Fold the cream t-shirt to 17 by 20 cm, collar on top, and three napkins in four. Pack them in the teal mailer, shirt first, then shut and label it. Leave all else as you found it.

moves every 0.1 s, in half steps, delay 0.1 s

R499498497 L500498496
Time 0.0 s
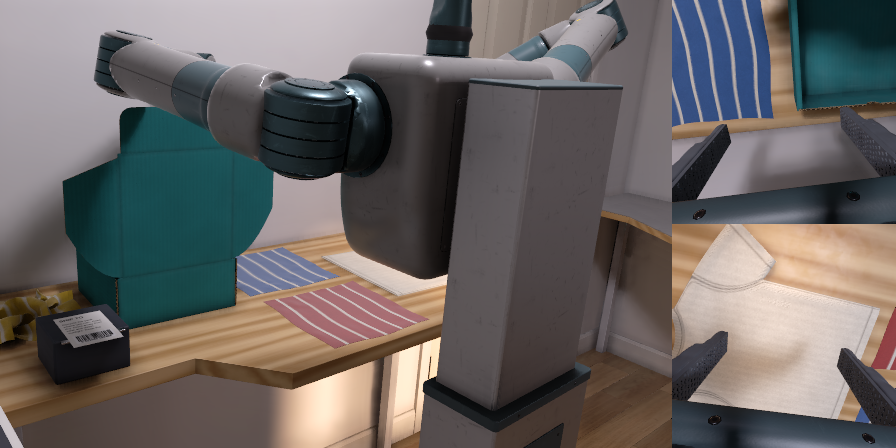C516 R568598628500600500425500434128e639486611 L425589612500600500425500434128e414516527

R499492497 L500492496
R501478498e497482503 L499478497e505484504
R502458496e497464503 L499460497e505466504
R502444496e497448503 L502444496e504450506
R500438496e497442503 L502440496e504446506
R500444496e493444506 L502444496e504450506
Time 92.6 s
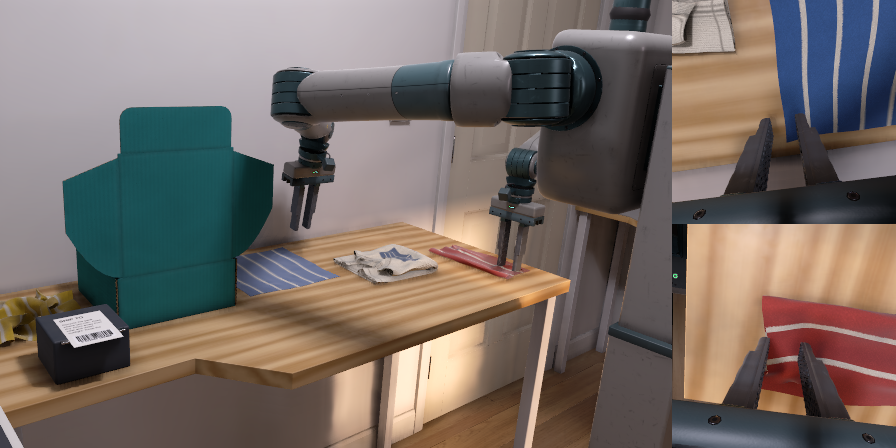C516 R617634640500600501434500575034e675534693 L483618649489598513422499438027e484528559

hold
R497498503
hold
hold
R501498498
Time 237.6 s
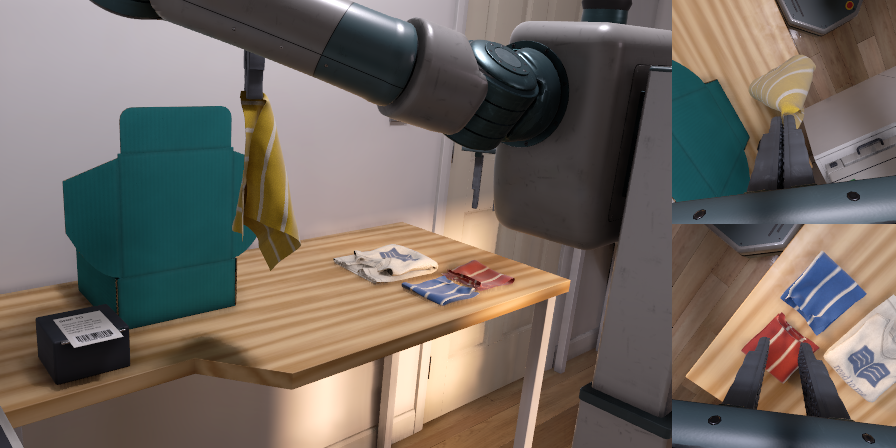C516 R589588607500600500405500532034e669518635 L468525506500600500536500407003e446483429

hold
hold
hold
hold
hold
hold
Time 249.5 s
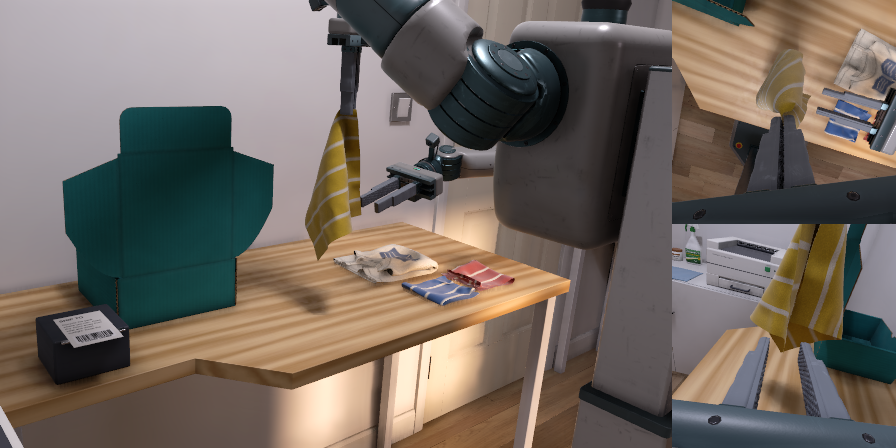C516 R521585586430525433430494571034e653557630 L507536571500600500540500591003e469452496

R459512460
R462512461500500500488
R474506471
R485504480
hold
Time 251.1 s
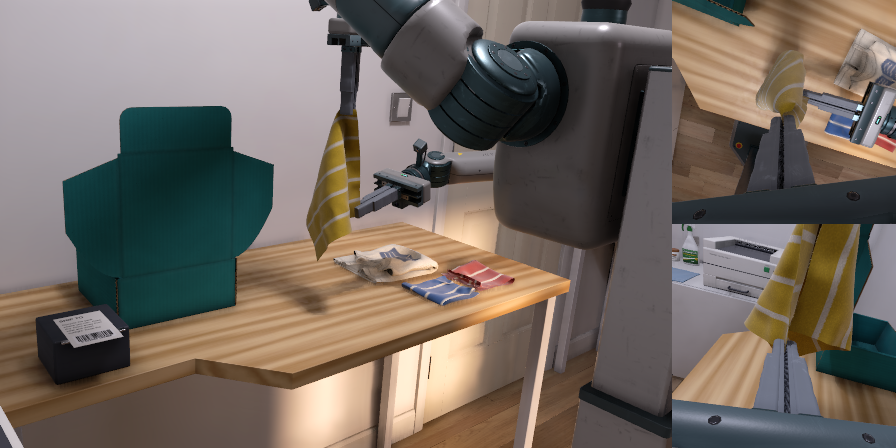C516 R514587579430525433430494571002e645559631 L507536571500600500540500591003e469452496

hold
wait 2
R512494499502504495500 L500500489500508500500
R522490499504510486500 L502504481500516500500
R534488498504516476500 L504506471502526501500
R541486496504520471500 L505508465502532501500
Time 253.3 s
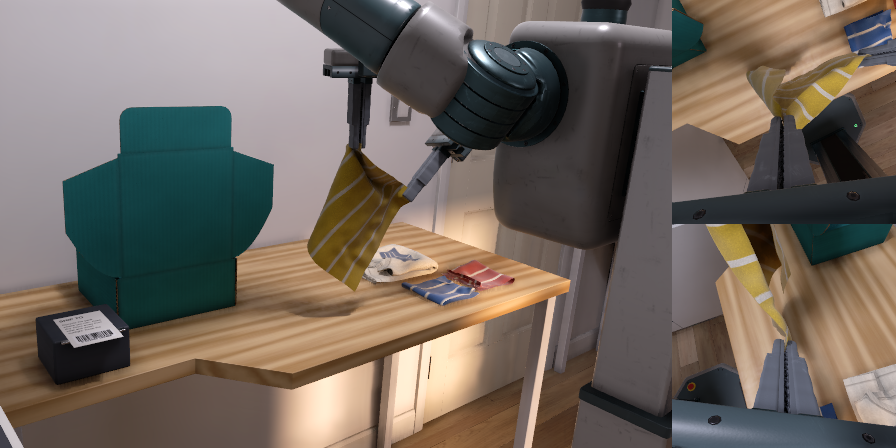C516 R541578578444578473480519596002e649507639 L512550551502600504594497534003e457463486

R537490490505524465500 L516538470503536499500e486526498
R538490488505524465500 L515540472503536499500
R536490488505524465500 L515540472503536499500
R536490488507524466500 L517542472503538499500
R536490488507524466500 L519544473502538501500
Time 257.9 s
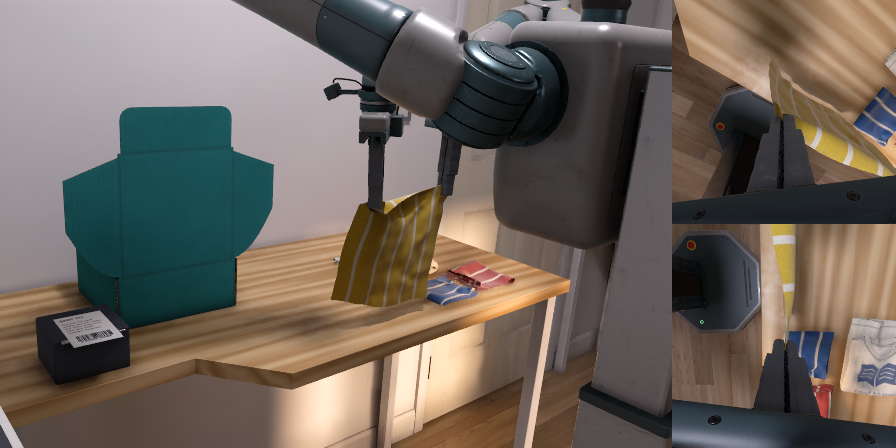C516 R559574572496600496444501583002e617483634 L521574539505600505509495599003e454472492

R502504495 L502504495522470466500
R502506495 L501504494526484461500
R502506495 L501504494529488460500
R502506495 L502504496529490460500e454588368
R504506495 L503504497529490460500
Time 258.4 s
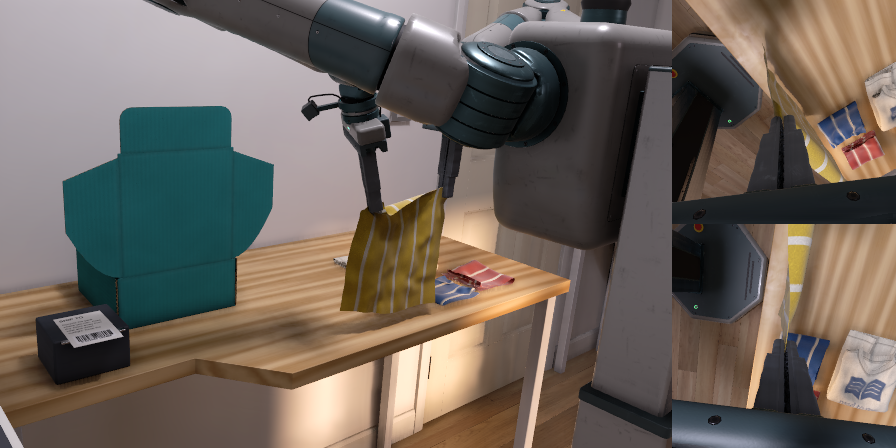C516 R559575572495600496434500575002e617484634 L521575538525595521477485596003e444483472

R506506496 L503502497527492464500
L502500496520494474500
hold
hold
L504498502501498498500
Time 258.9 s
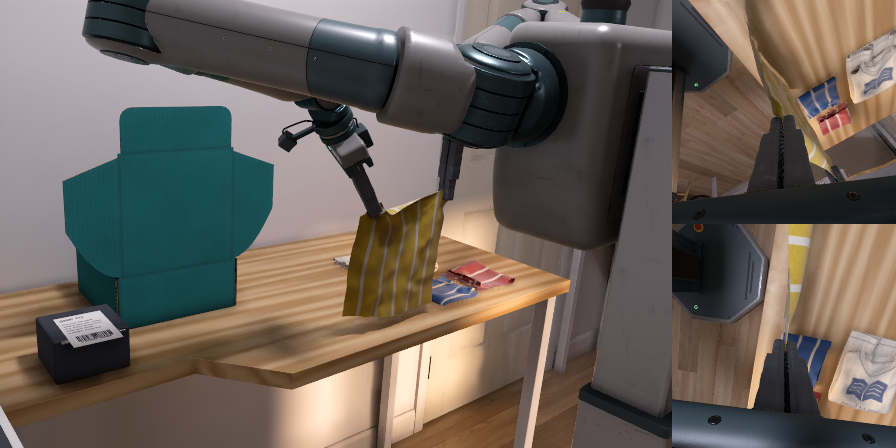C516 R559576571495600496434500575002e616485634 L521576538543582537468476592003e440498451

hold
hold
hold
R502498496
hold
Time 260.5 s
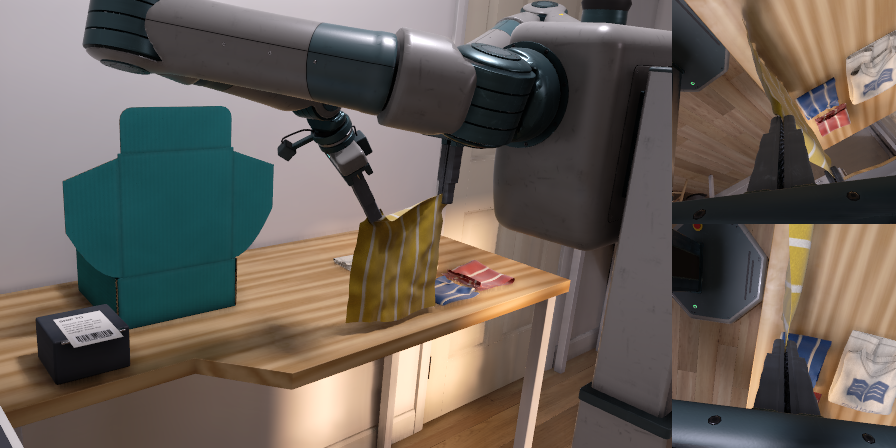C516 R559579573496600496434500575002e617487635 L521580540543582538467476591003e439501453

R464544545505500504500 L464556547505500504500
R459548547506500505500e492532508 L459554547506500505500
R462554546506500505500 L460556546506500505500
R463558545508500506500 L461558544508498506500e499528526
R463562543508500508500 L463560543508498508500e500534529
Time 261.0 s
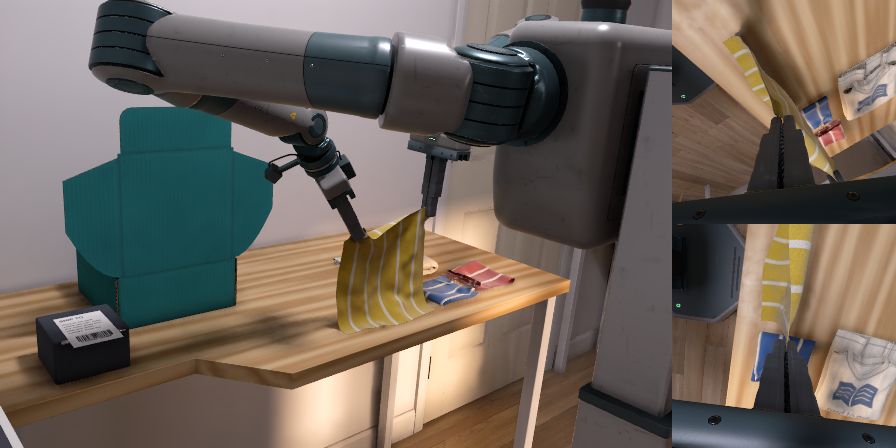C516 R552589582494600499434497575002e616495637 L514592549542582540468473591003e438507458

R465564544508500508500 L466562542508498508500e500536529
R466566542508500508500 L467564540506500507500
R467566540508500508500 L468564538506500505500
R468568538508500508500 L468566538506500505500e504540530
R469568534508500508500 L468566536508498506500e505542528
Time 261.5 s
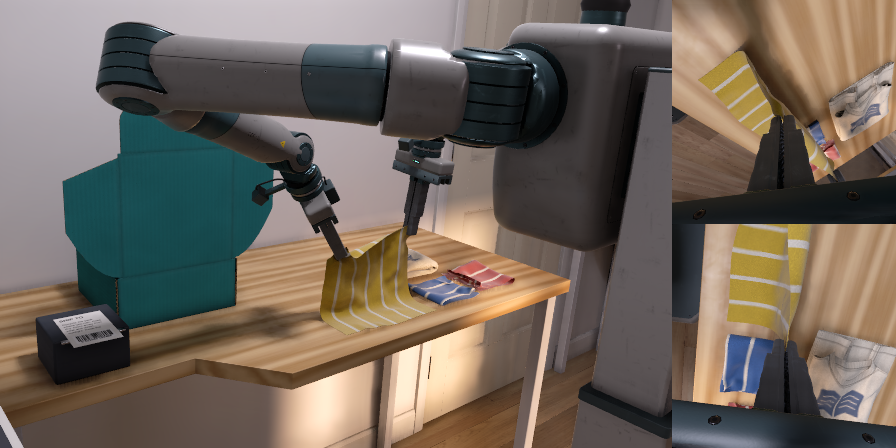C516 R544602590489599503435490575002e613504638 L507605557539582543469468589003e438514464

R472566533 L469564534508498508500
R476558529506500505500 L475556526
R483544523 L482542520505500504500
R492526514 L490524513
R498512505
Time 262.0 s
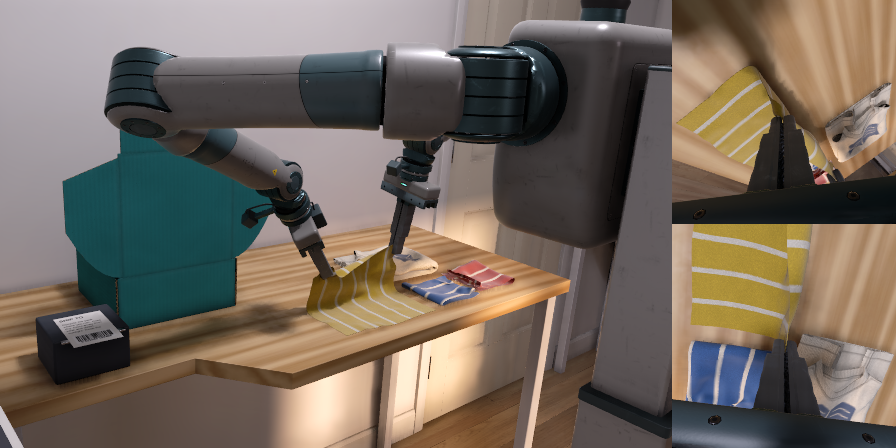C516 R538615597486599507435485575002e610513637 L501617564536581547469463588003e439522468

hold
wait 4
R502498501
hold
hold
hold
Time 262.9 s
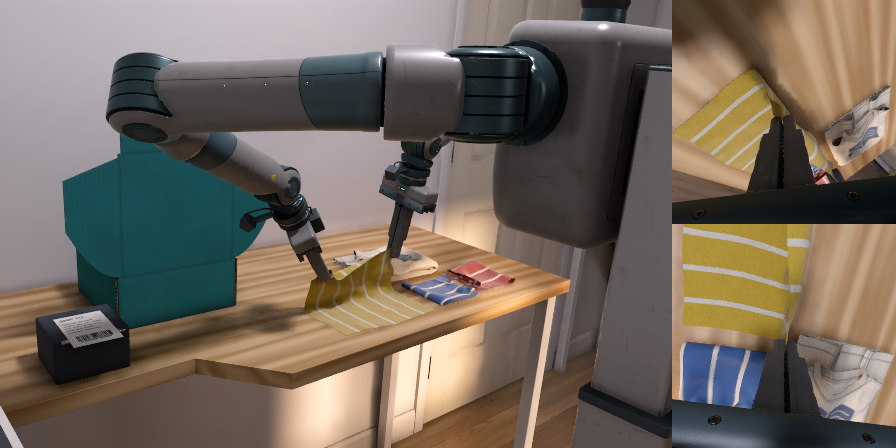C516 R538616598486599508435485574002e610514637 L500619565535581547470462587003e439523468

R509498489503500503500 L508500488500506504500
R516500479506500505500e497504501 L513500480500516509500
R524502467509500509500e495510498 L521502468501524513500e501480513
R529504460511500509500e494514499 L526504461499532517500
R531508455513500510500 L528506458500534520500
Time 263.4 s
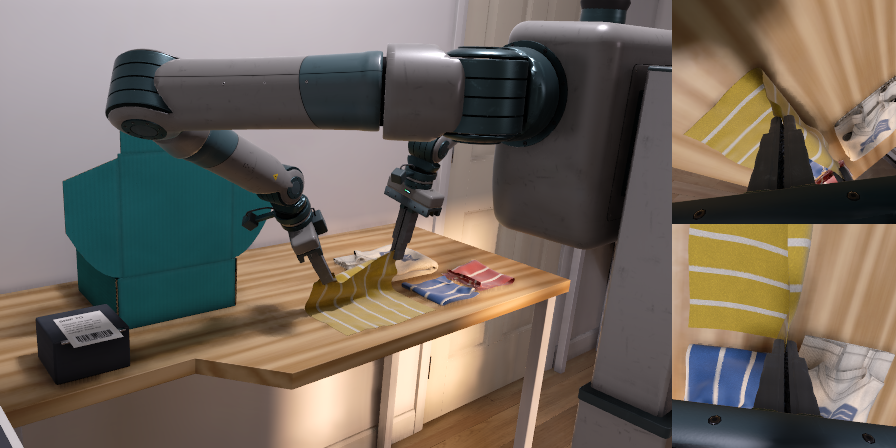C516 R540617595483598511436480574002e610515637 L502619562535582544479460590003e439522469

R532512453513500510500 L529510456500536520500e501494512
R532514453513500510500 L528512458500538520500e501506507
R529516454513500510500 L528516458500538520500
R529522454512500512500 L527520459500540520500
R528524458514500513500 L526522461500540520500
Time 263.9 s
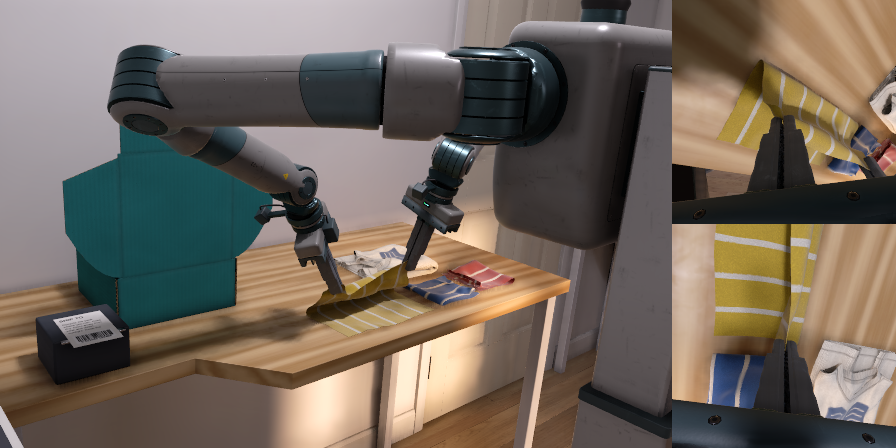C516 R546620586476595520437469572002e607521636 L507622553534587536508459591003e439521470

R526526461514500513500 L525524463499540522500e504506526
R525528463514500513500 L522526466499540522500e505520522
R524530467514500513500 L521528468499540522500
R521534468514500513500 L519530473499540522500
R518534475515500511500 L517530477500540520500
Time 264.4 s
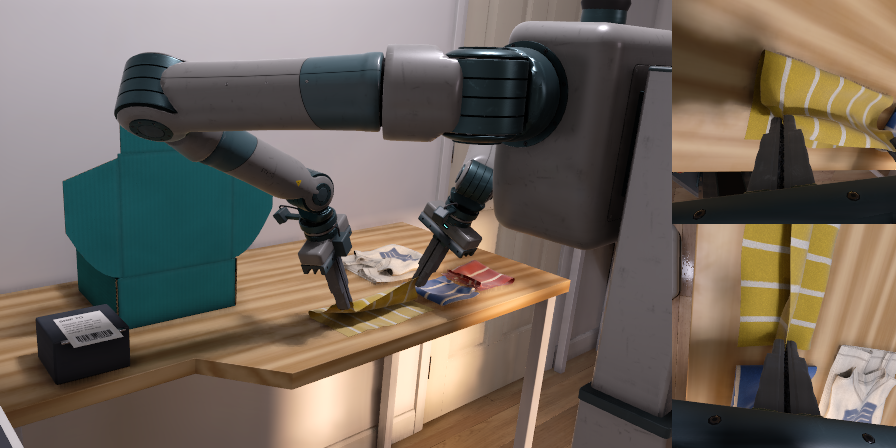C516 R551626578468590528440457568002e603535633 L511627546530592526539463584003e440523475

R514534478515500511500 L513530480500540520500e512516538
R511532481514500513500e468552473 L512530483499540522500e511522534
R510532483514500513500e417502465 L508528488500538520500
R506526487512500512500e374456455 L506524492501532518500
R504518495510500507500e361430449 L502518495501524513500
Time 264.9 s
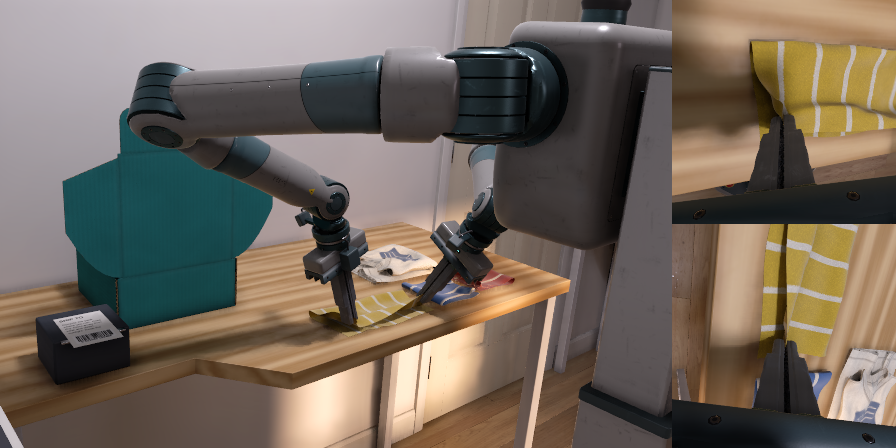C516 R553633574460584537445446563002e596547628 L514633543523596519566471570003e442527482

Re398440459 L502510496500516509500
R503502503
hold
hold
hold
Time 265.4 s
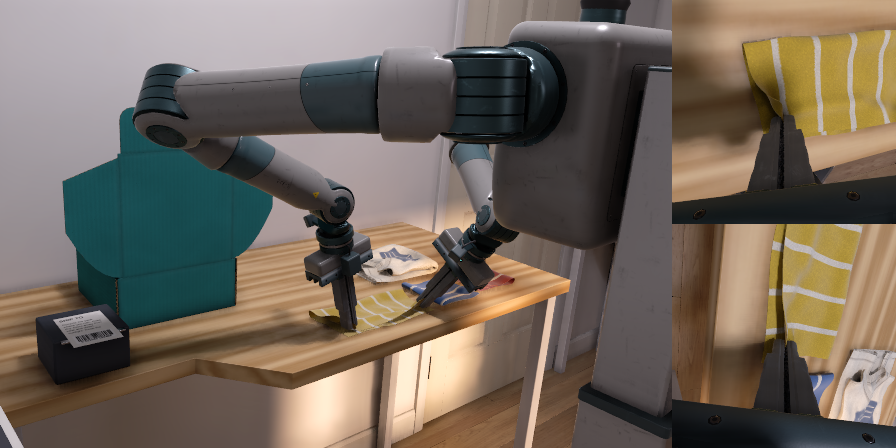C516 R553634574459582540446443562002e578538620 L514635543520597517573474563003e444527486

hold
R503498499500500500510 L503500499496500505507
R503496497500500500513 L501500498491500509513
R510496491498500499500 L498500495486500516500
R515494485496500498500e515510507 L490500489485500519500
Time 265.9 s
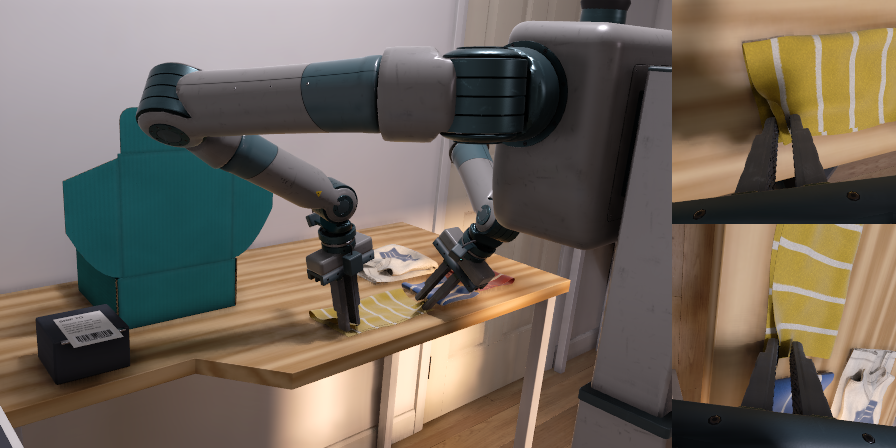C516 R554634574459582540446443562015e578538620 L514636543517597515574478564016e444527488

R520494480492500494500e527508514 L483500484482500520500
R521490477485500489500e538498523 L477500479482500520500e516496533
R521482477478500481500e552474536 L476498476485500519500e509504519
R518476480473500477500e563456546 L476496476486500516500e503508508
R511478485478500481500e552460536 L484494482491500511500e501506503
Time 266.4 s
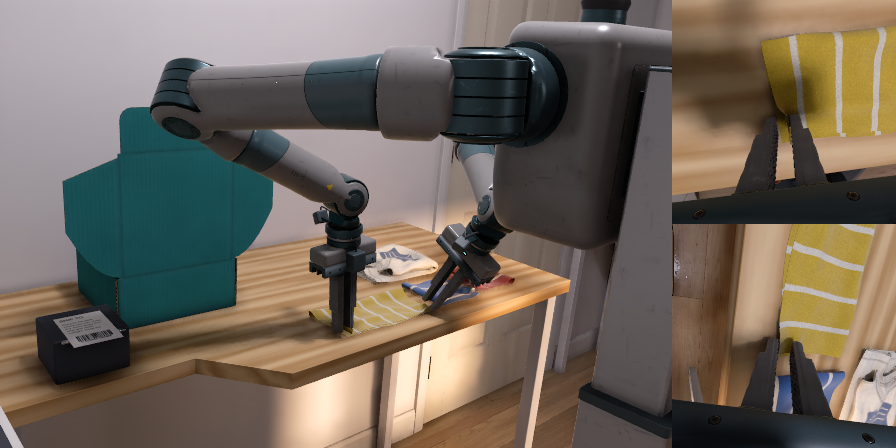C516 R557633570465588532442453566015e583538623 L510636539504600503575495565016e447525496

R507486490485500489500e533474524 L491496490e502502501
Re517486512
hold
hold
hold
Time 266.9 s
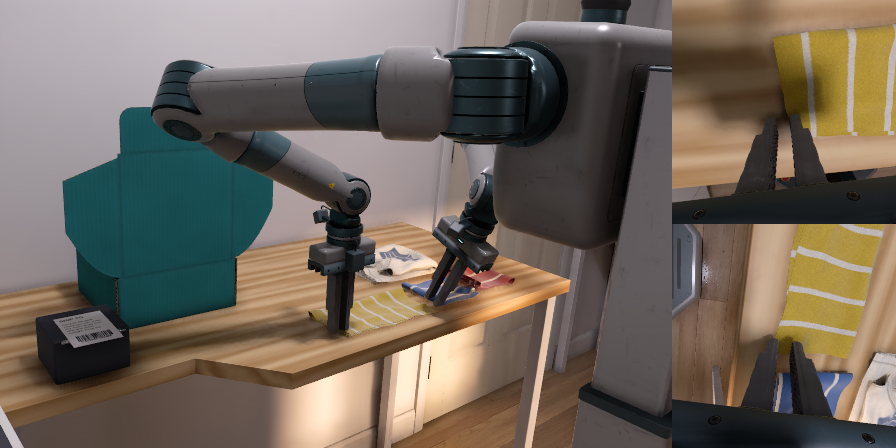C516 R558630569471593525439462570015e589533628 L508635537500600500576500565016e447526496

R497492497498492495500e512490508 L499490502
R494484495496482489504e523484512 L498482505498500499500
R487476490494472484500e526474516 L493474510
R483474488493464482500e521462516 L490470513497500497505
R479472484491460481500e503444508 L487470514497500497500
R475474482490460478505 L484470517495500496500
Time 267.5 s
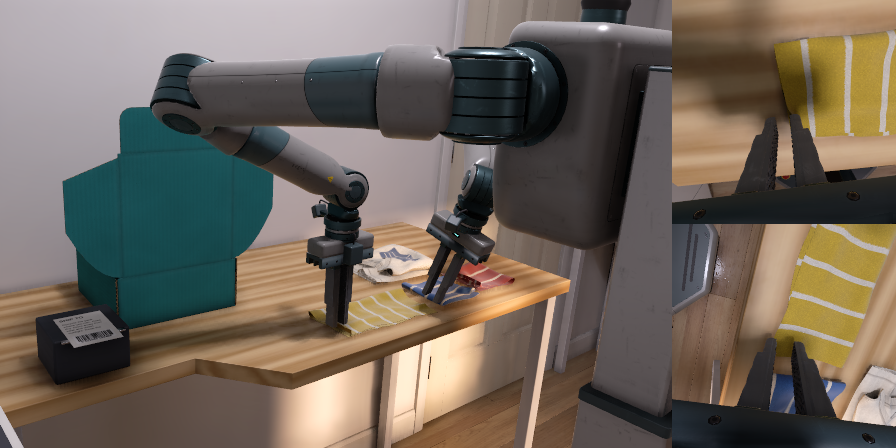C516 R557628568476595519428469562019e592530630 L507632539501600499576500565016e447523496

R473476477490460478500 L483472519
R471480476490460478500 L482472520497500497504
R470482474492458483500 L484476521495500498500
R469486475497456488504 L485478524495500498500
R468488473499454493500e450456469 L488480527492500499500
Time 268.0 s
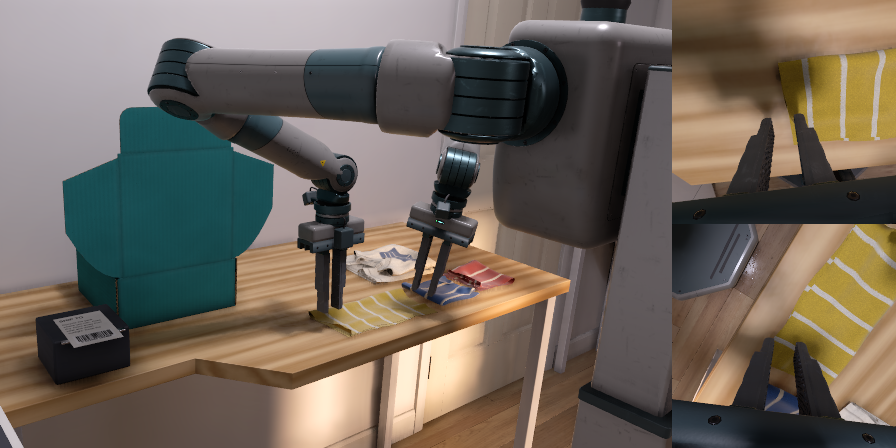C516 R551623564486599507410485540024e586517628 L503627543503600496576500565025e446518496

R466492469501452494500 L489480535492500499505
R462492468502452496500 L491482540492502499500
R461492465502452496505 L494484543492502499500
R459494464503452497500 L496484544493502497500
R457494463503452497503 L497486545493500497507
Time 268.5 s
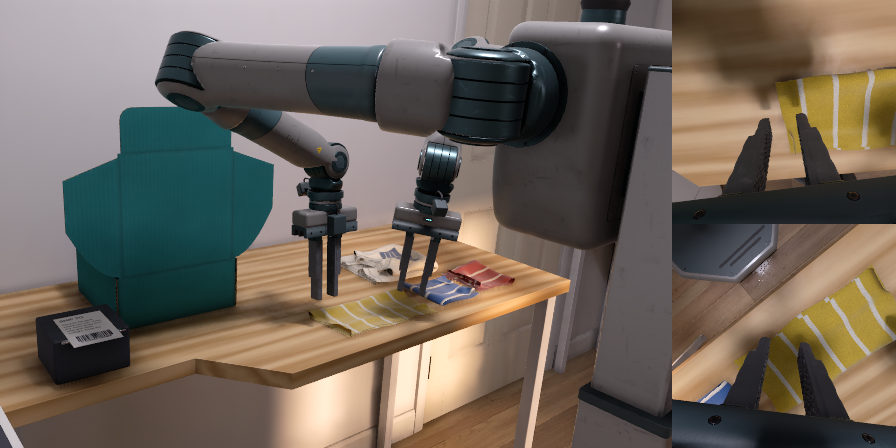C516 R543622558489599504401489508033e575509622 L500623550505599491576503565030e448515500

R457496463502454496500e446472454 L498488543494500499500
R455496464502454496500 L501490542494502499500
R453498464502454496500 L504492541492502499500e525500546
R448498464502452495500 L506494540492502499500
R440502462501452492500 L510496542491502500500
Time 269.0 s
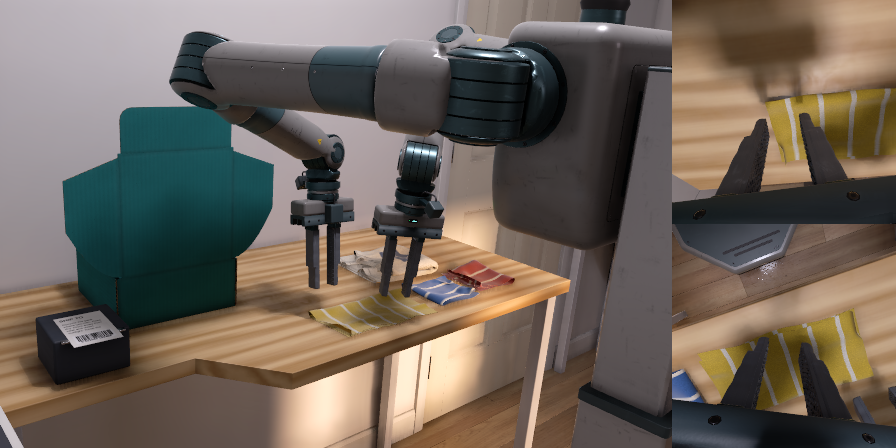C516 R534621551491600502403492475036e564503612 L500621559506599485577505564037e452515508

R431508463500454491500 L514498543491502500500
R423514466500454491500 L516498542489502500500
R421518471498456490500 L519498541489502500500
R431518478499462493500e467534466 L518500532491502500500
R446514483498470495500e481546483 L516500523
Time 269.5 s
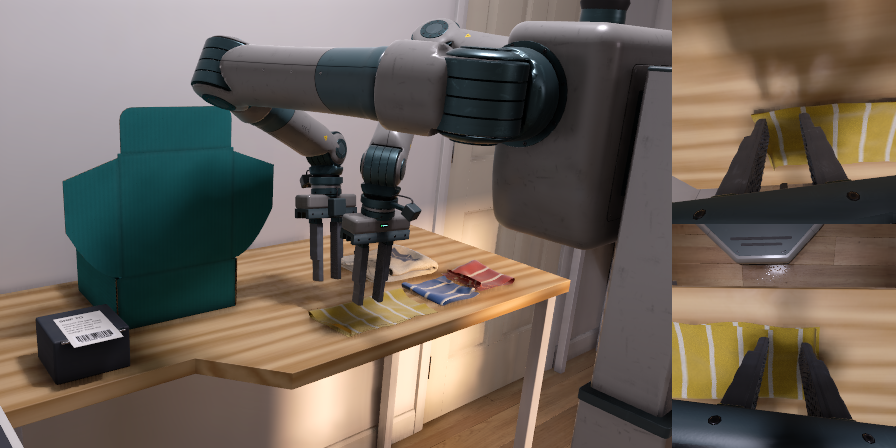C516 R520623544497600501416498445036e553502601 L502621567506597478578509562037e459516518

R469508491499480497500e495538498 L512500512
Re499528502 L508498506498500499500
hold
hold
hold
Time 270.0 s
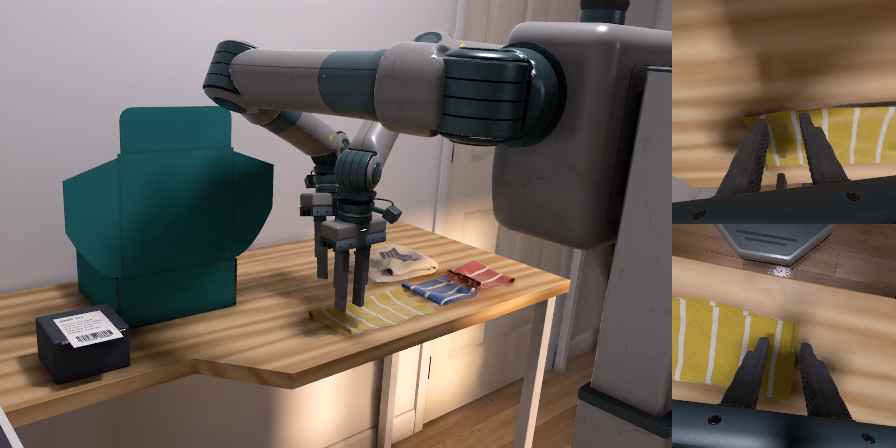C516 R513625542500600500425500434036e551508599 L504621571507597475578511562037e462517522

hold
R504528491503498499500e492534492
R507552484504496495500
R507564484504496495500e491580490
R504554491e499570497
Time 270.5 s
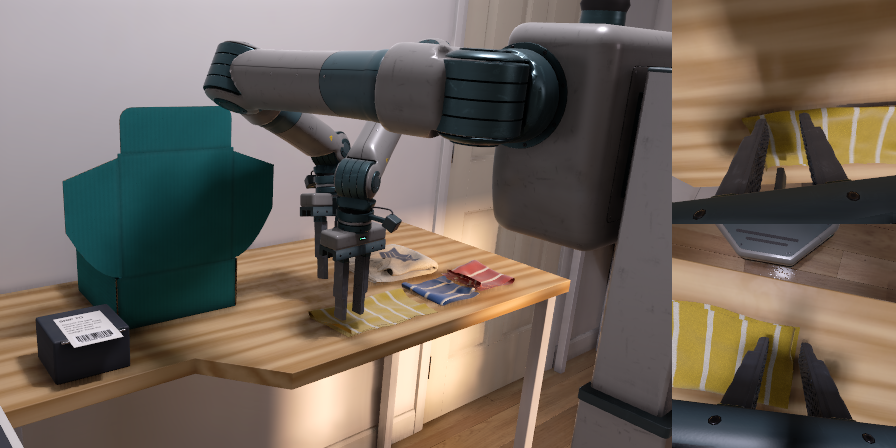C516 R513630541502600501426502433036e550512598 L504621571507597475578511562037e462518522

R504542495
R504530500
R503518499
hold
hold
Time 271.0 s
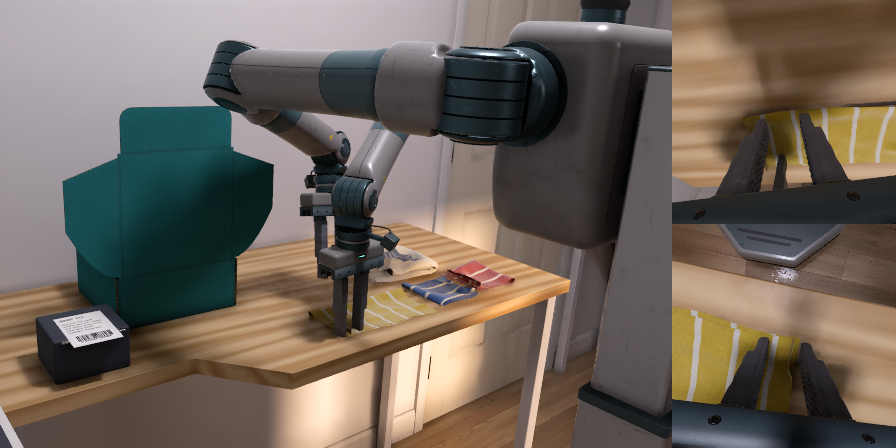C516 R513637540503600502426503433036e549521597 L504621571507597475578511562037e462517522

hold
R502506501500498500497
R504506502499498502493
R505506502
R505506502499500502496
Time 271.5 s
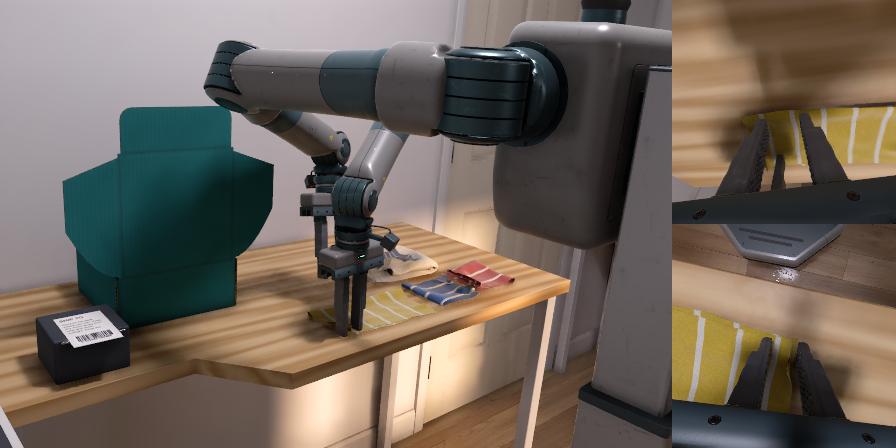C516 R513637540503600502427504432029e549521597 L504621571507597475578511562037e462518522

hold
R505506502500500500496
hold
R505506502499500502497
hold
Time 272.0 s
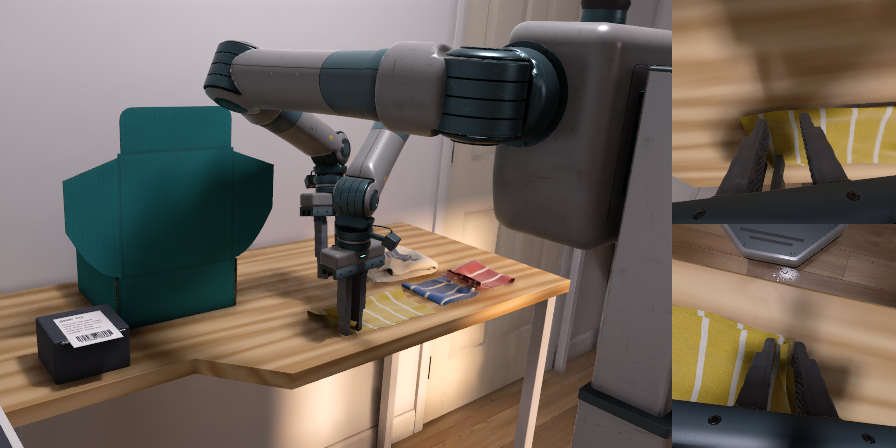C516 R514637541503600503427504432019e550521597 L504621571507597475578511562037e462518522

R505506502499500502496
hold
R505506502500500500497
hold
R505508502500502500497
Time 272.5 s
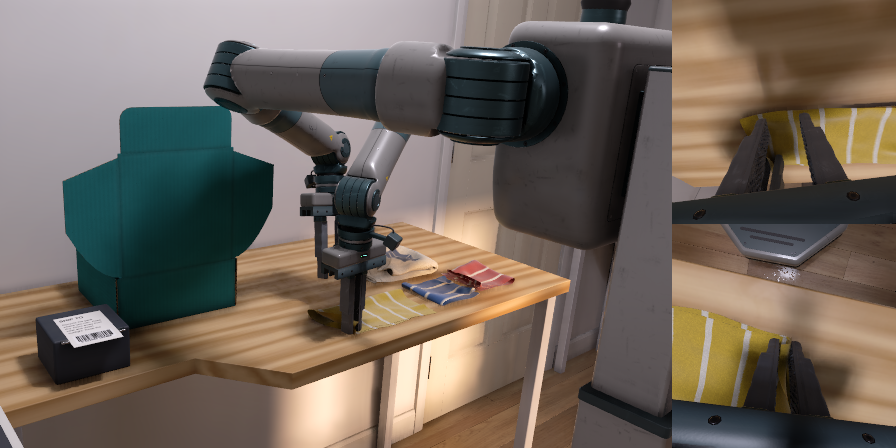C516 R515637541502600503427504432012e550521598 L504621571507597475578511562037e462518522

R507508503
R507508503499500502495
R507508503499500502495
R509508504
hold
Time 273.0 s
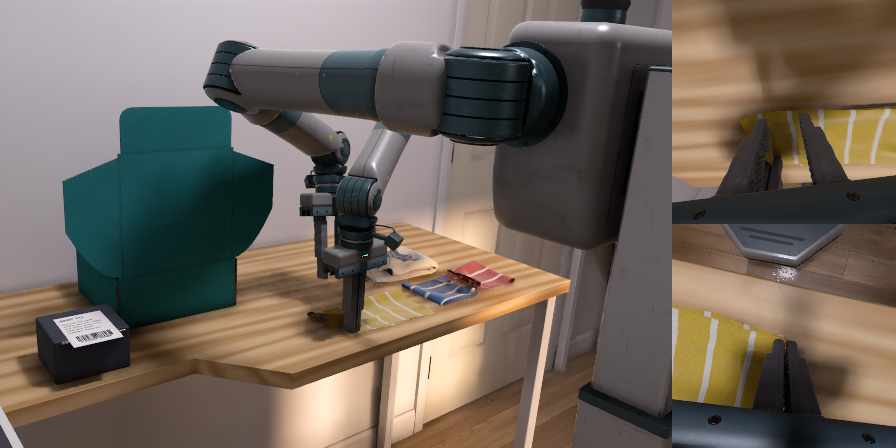C516 R515637541502600502426503432003e551521598 L504621570507597475578511562037e462518522

hold
hold
hold
R505502502505500504500e502510501 L500500496502500501500
R504498502509500510500e502510501 L496504489504500500500
R503494499516500518500e502516501 L491508481509500500500
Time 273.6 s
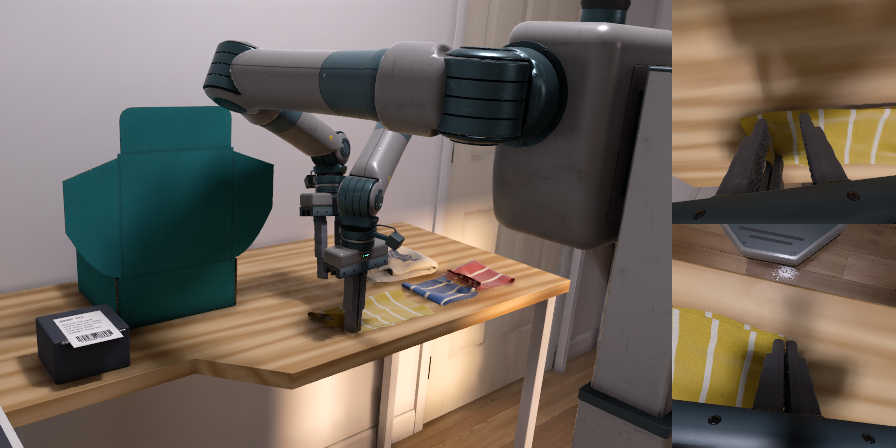C516 R515637542501600503426503432003e551521599 L504621570507597475578511562037e462517522

R499492497520500524500 L487512470512500499500
R500490496524500526500e494528489 L483516455516500498500
R500490496526500525500e493536486 L481520445519500497500
R500492496525500522500e493538486 L481528439521498498500
R501494498521500521500e494538484 L486532443522498499500
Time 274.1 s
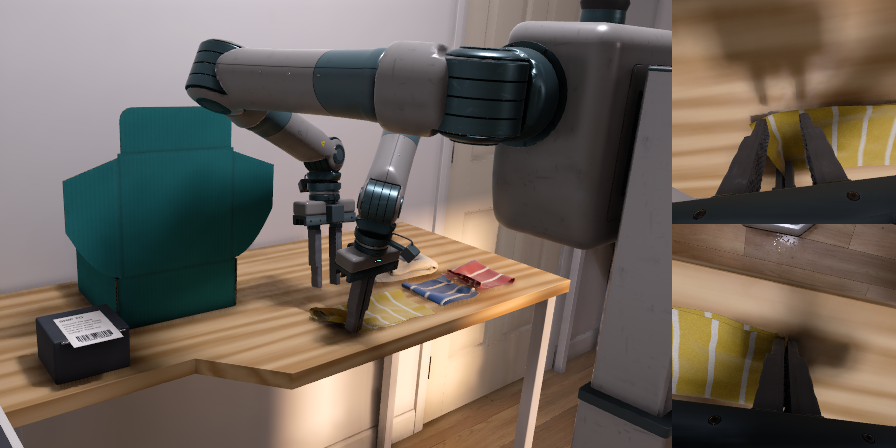C516 R515636542487598516426501432003e550525597 L501624564507598483578505562037e455517512

R501496498517500516500e500538491 L491534452520498500500
R502498501512500512500e502534495 L498530466515500500500
L500520480
L502510490
hold
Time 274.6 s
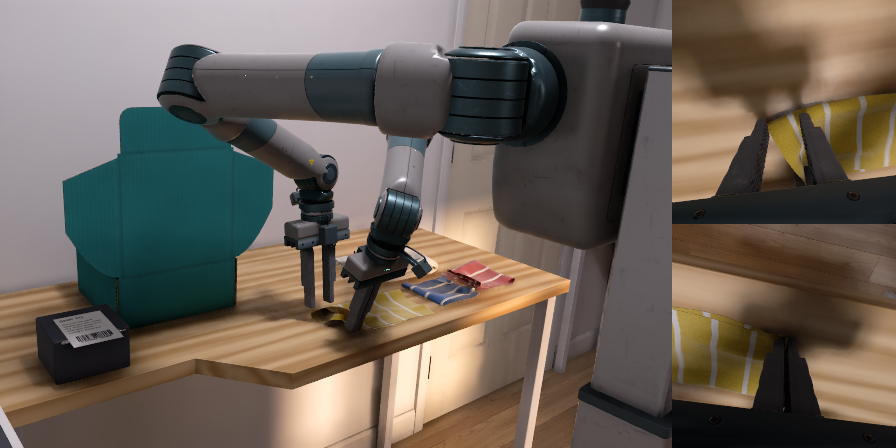C516 R515635541477594527426501433003e550532595 L498631555508600496578497563037e449520500

hold
hold
L501504492499496502504
L502512486499492502500
L502524486
L502530490
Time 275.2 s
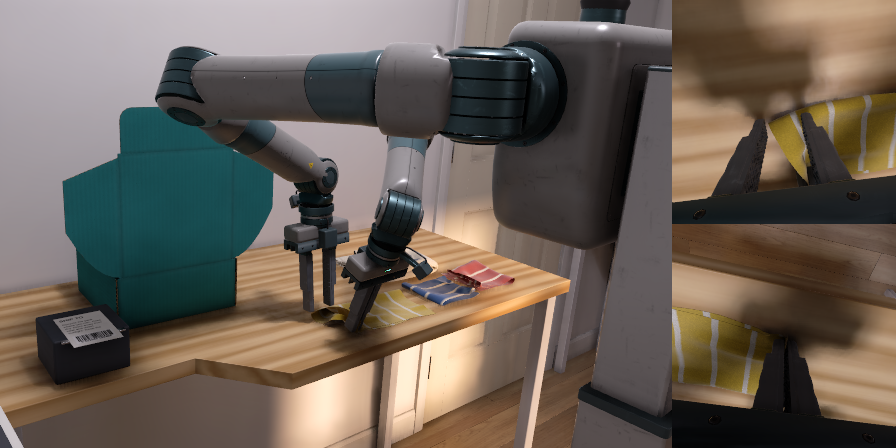C516 R515635541477593527426501433003e550532595 L498632554507600496577497564041e448521499

L502532496
L503526499
L504518502
L504508500
hold
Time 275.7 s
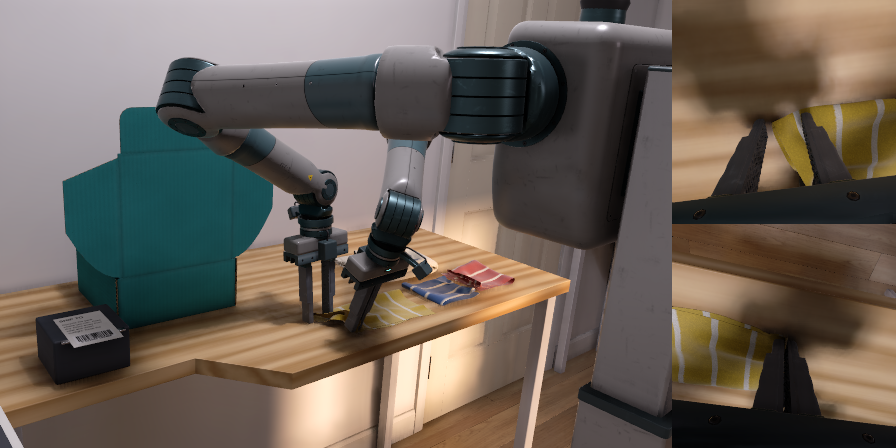C516 R515635541477593527426501433003e550532595 L498637553507600496575497566041e448525499

hold
L504506500501500498496
L505506502501500498492
L507506503
L509506504501500498495
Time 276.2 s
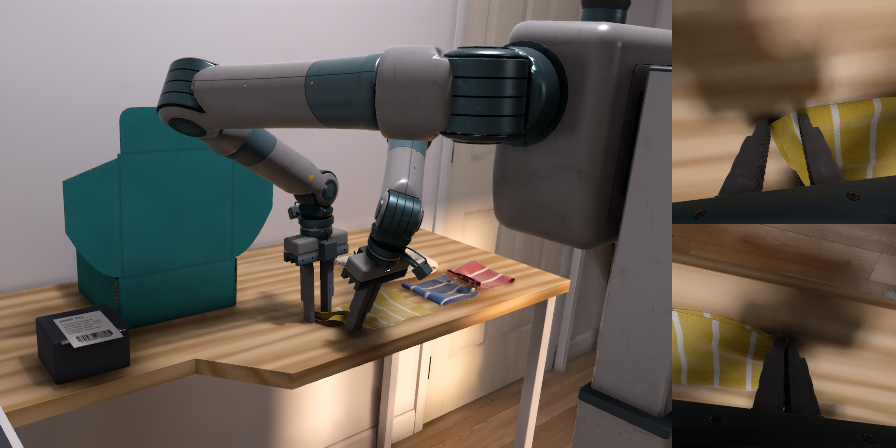C516 R515636541477593527426501433003e550532595 L498637553507600496575497566033e449525499

hold
L509506504500500500494
L511506505
L509506504498500499497
hold
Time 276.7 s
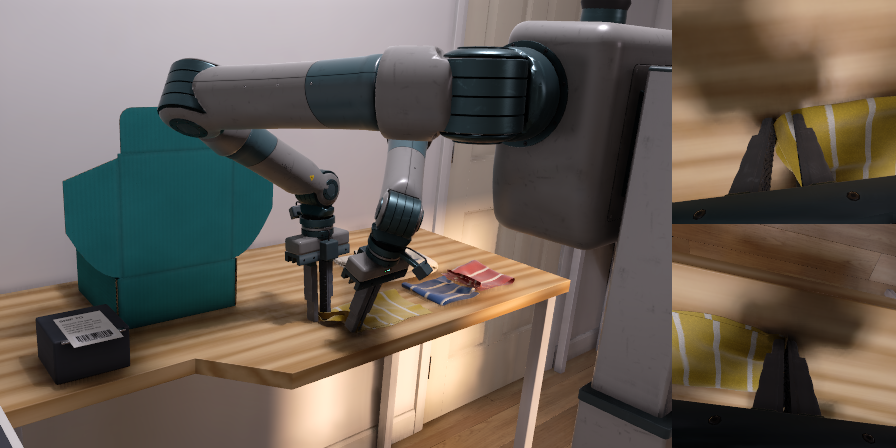C516 R515635541477593527426501433003e550532595 L499637554507600497575497566022e449525500

L508506501498500499496
L508506501
L508506501500500500496
L508506501
L508506501500500500497
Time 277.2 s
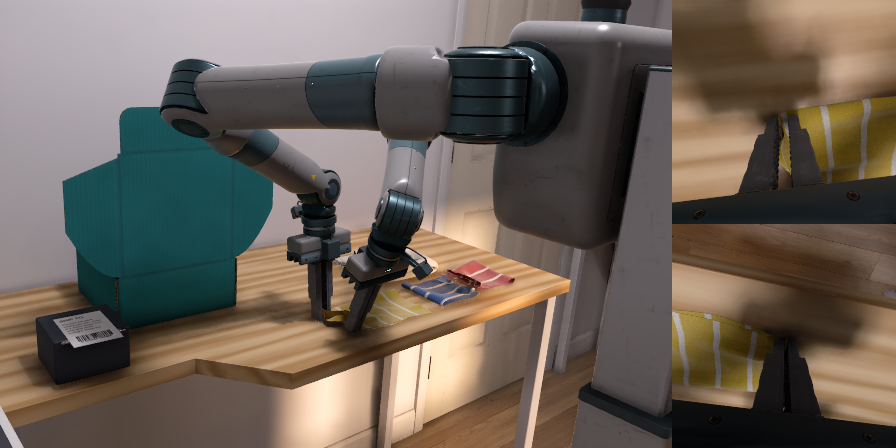C516 R515635541477593527426501433003e550532595 L499637555507600496575497566011e449525501

L508506501
L508506501
L508506501
L508506501
hold
